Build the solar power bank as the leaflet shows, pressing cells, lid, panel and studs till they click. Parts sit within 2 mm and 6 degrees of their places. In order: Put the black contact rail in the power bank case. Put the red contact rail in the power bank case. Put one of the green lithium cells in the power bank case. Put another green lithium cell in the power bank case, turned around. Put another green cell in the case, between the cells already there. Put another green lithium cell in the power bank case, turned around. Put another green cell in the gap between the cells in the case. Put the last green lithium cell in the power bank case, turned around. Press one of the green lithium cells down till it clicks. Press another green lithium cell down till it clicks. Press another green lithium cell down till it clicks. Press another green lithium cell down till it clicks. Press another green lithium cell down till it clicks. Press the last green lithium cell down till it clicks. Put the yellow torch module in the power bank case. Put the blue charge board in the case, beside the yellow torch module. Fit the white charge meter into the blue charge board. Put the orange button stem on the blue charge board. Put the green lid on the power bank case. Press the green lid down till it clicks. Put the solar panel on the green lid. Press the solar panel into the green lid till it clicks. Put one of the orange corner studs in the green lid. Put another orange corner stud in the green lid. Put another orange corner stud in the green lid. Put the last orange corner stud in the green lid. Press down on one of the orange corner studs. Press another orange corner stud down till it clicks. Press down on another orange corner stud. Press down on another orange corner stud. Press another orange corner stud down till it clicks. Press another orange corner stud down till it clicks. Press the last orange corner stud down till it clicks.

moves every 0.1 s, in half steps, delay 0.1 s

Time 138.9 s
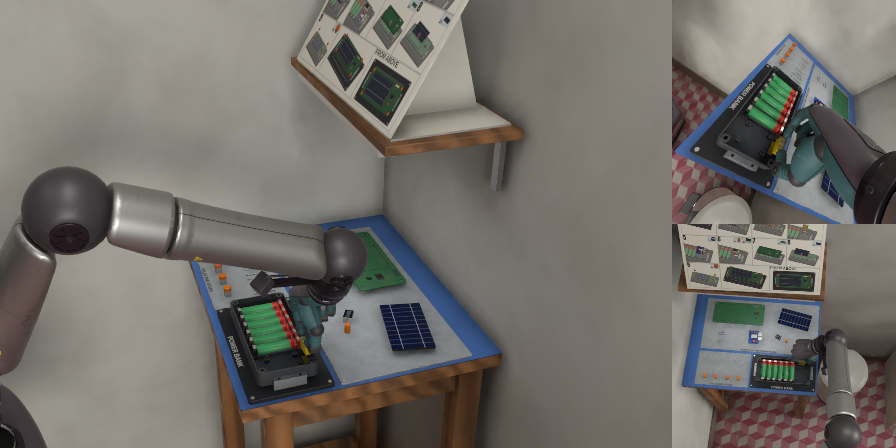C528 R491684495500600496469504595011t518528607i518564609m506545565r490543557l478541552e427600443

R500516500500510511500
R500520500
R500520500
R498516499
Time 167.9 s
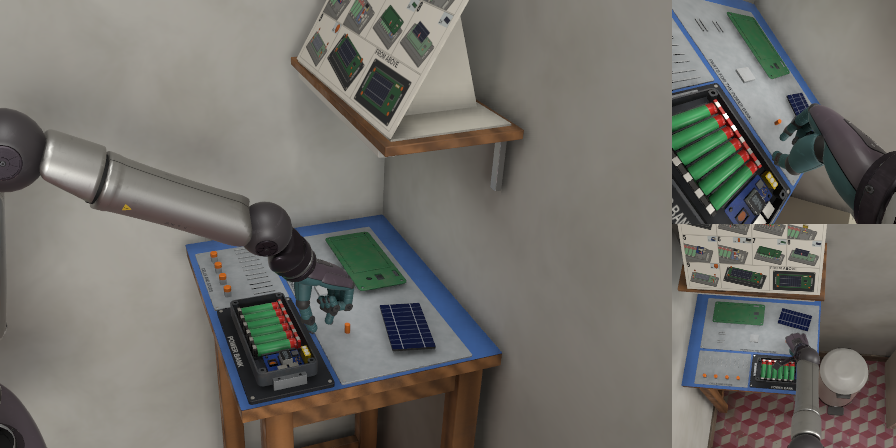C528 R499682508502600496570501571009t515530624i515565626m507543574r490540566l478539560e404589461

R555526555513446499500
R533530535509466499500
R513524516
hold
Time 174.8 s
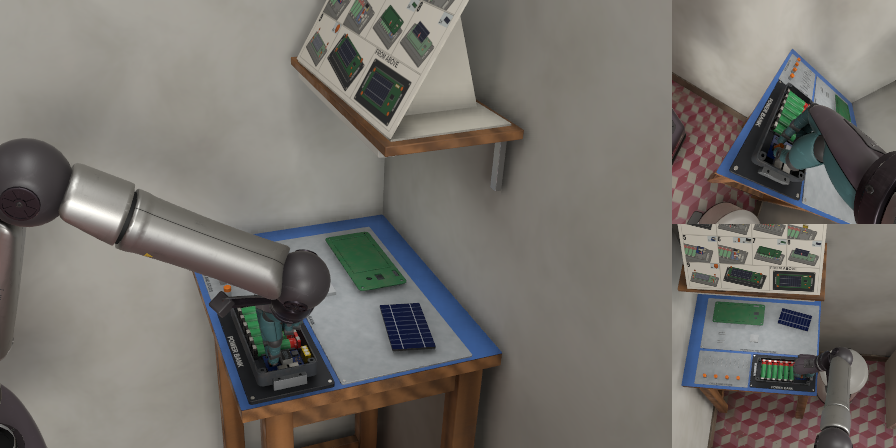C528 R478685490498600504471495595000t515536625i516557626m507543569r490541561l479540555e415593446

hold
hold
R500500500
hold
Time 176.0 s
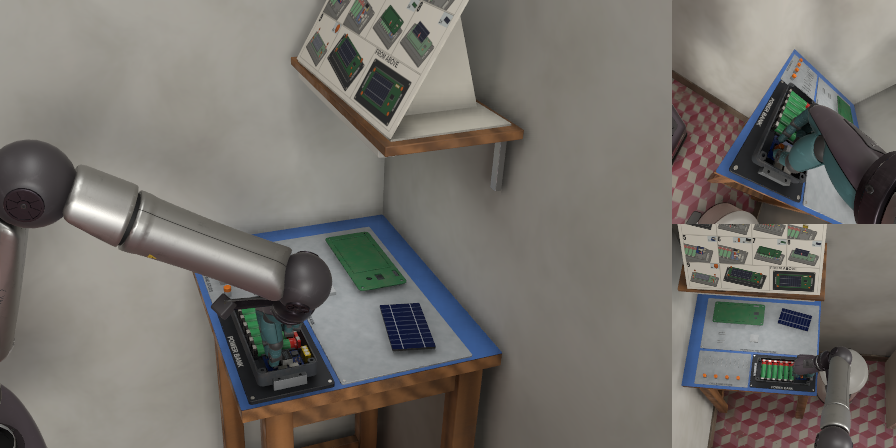C528 R478686490498600504469495595005t515533624i516562626m507543570r490541562l478540556e416593446

Rm500500502r500499503l501499502
R499496497t500496500m499500502r500500502l501500502
R499492497m499500502r500500502
R499484497m500500502
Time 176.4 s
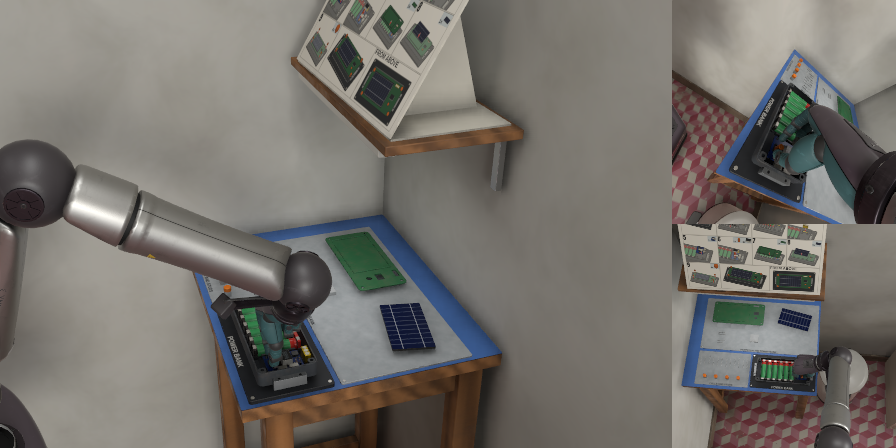C528 R478686490498600504469495595006t515531624i515563626m506543573r490540565l479539559e416593446

R499476497t499497501
R498470499t499500501m500501501
R498472499t500502500
R498480499t500503500
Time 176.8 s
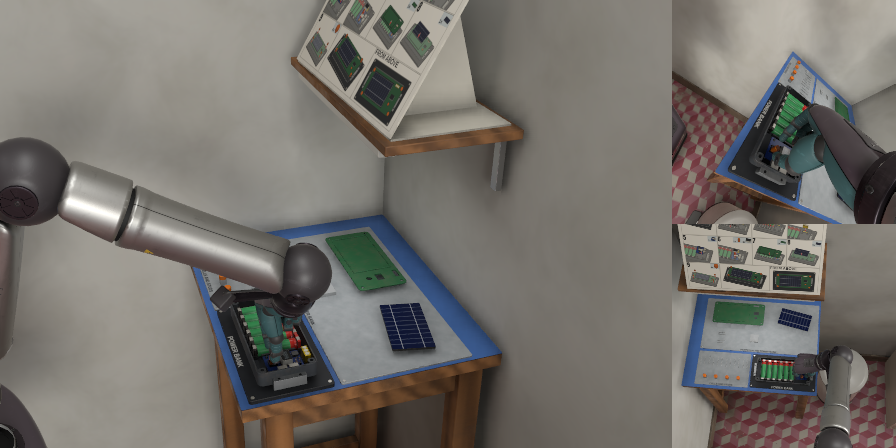C528 R478681490498600504469495595009t515529625i515563626m506543574r490540566l479539559e414592446

R500488500
hold
hold
hold
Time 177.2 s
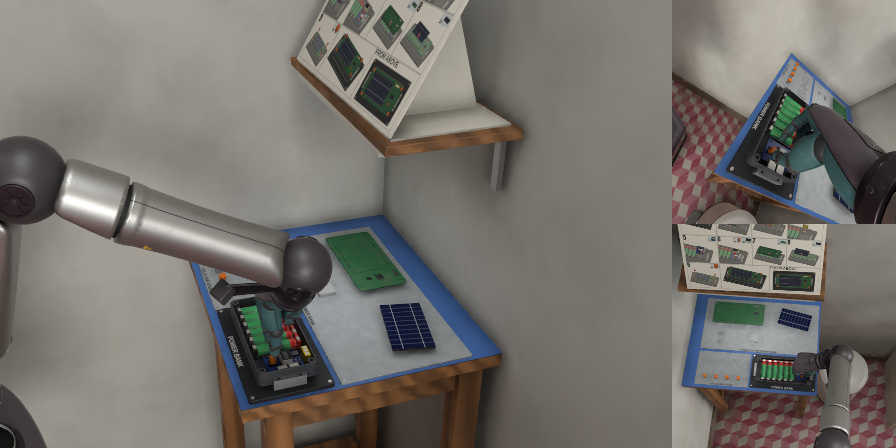C528 R478680490498600504469495595007t515531625i515563626m506544574r490540566l479539559e414592446

hold
Rt500495501i500506501m500500504
Rt500482502i501520502m499505522
Rt500468501i503531501m498528543
Rt500464498i506533498m498550543
Rt500474496i506523496m500551525
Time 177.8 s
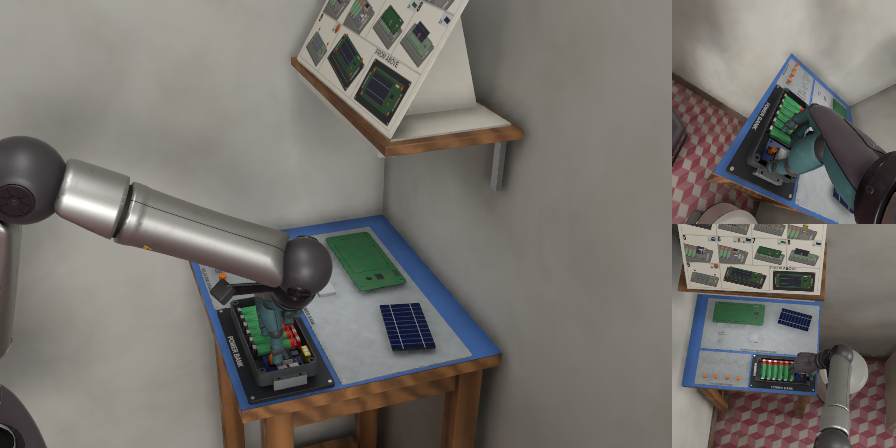C528 R478680490498600504469495595066t515501626i518595627m504570619r490540566l479539559e414592446

Ri505511497m502536506
Ri503504499m502517500
hold
R499498502
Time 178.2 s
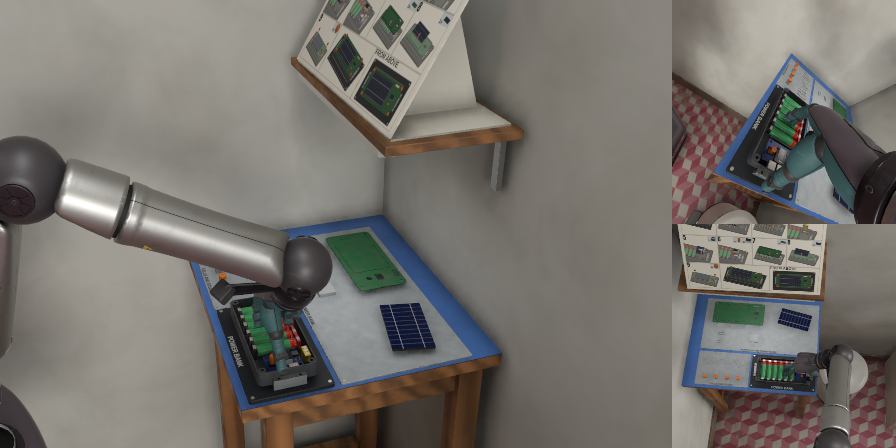C528 R478680490498600504469495595096t515488623i524606624m506606626r490540566l479539559e414592446

R506498518500508500500
R515498537500520500500
R530500569500536500500
R543500596500550500500
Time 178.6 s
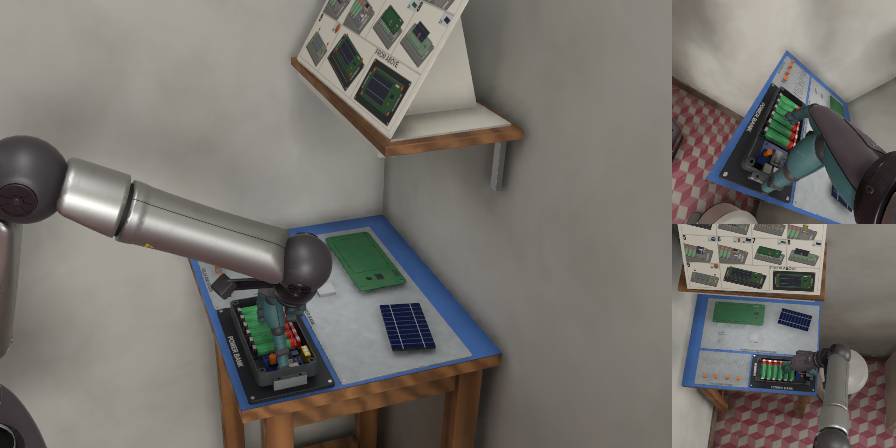C528 R481680495498600504478496597096t515487623i524606624m506606626r490540566l479539559e414592448

R549498616498560499500
R554498624498566499500
R556496627499568497500
R556498627499568497500
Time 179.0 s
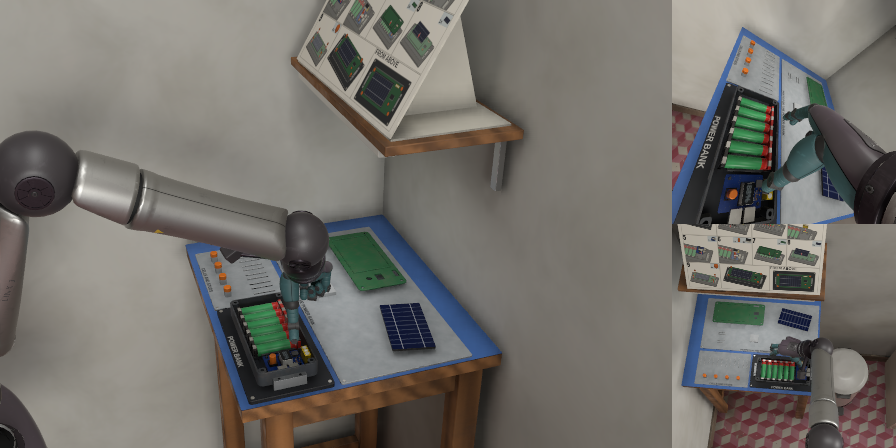C528 R488680512499600503508497600096t515487623i524606624m506606626r490540566l479539559e415593453

R557496628499568497500
R557498628501568498500
R557498628501568498500
R557498628499568497500
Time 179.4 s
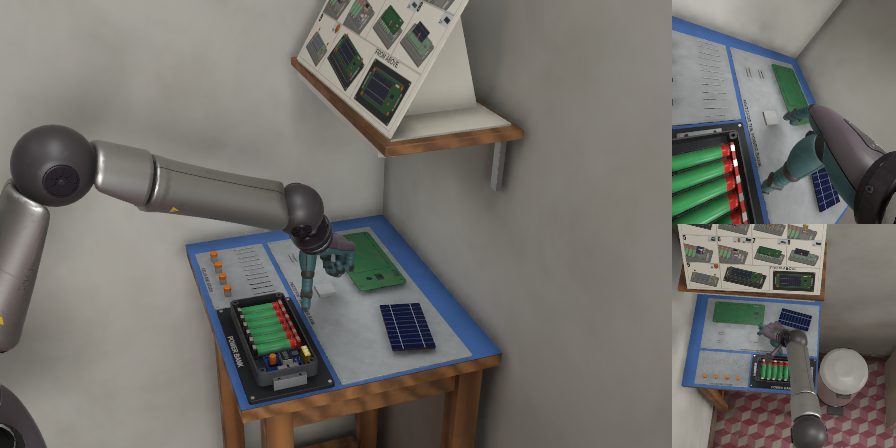C528 R499680535499600502549498587096t515487623i524606624m506606626r490540566l479539559e417597468

R557496630499568497500
R557496630499568497500
R557496630499568497500
R557498628499566497500
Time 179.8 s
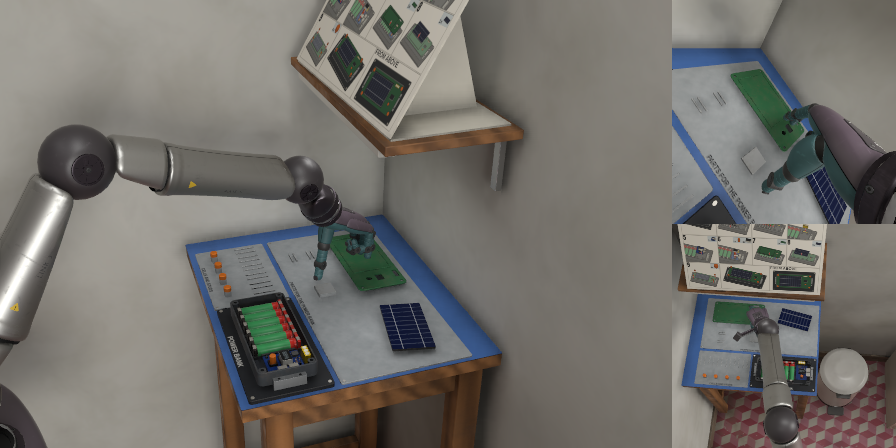C528 R508680553500600501575499566096t515487623i524606624m506606626r490540566l479539559e417603484

R552512621499562497500
R543528605499554497500
R528540574499538497500
R514540540
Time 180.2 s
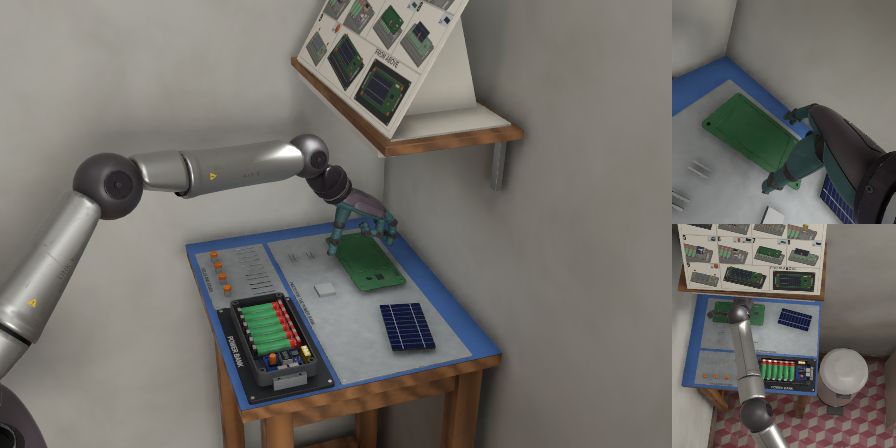C528 R516683572500600500593500537096t515487623i524606624m506606626r490540566l479539559e419622506

R505528515501510498500
hold
hold
hold
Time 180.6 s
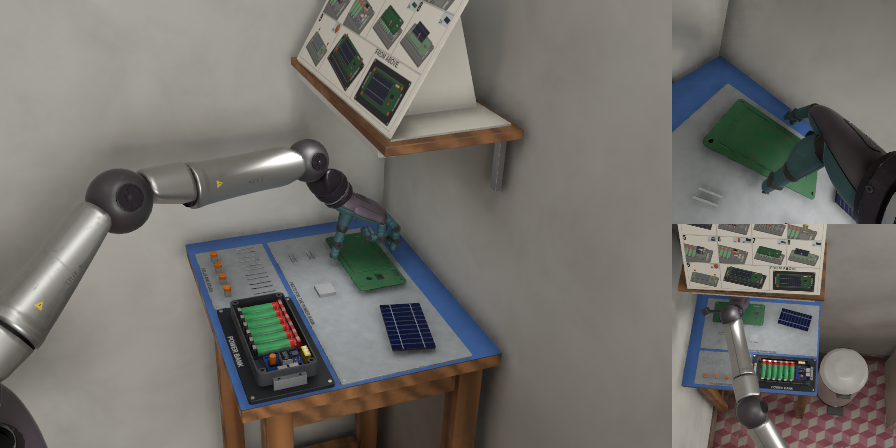C528 R517687576501600500595499531096t515487623i524606624m506606626r490540566l479539559e421630511

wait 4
R502498496
hold
hold
hold
R500508496
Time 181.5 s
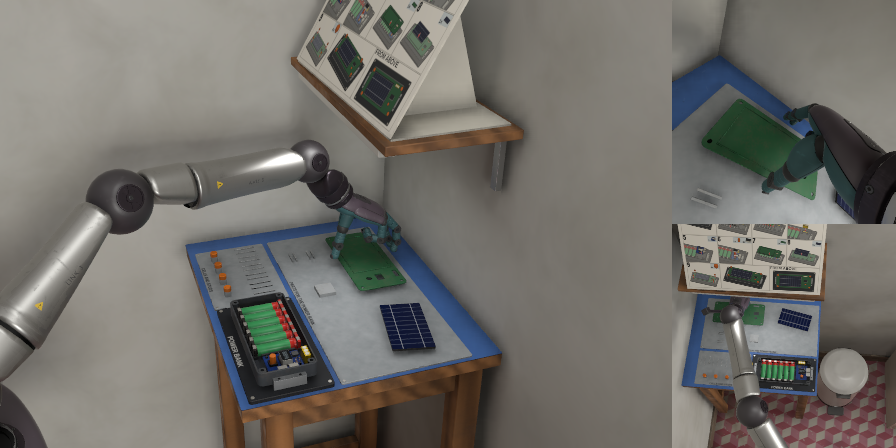C528 R518688576501600500595499531096t515487623i524606624m506606626r490540566l479539559e421630511

R500518496
R499524497
R499522497
R499514497
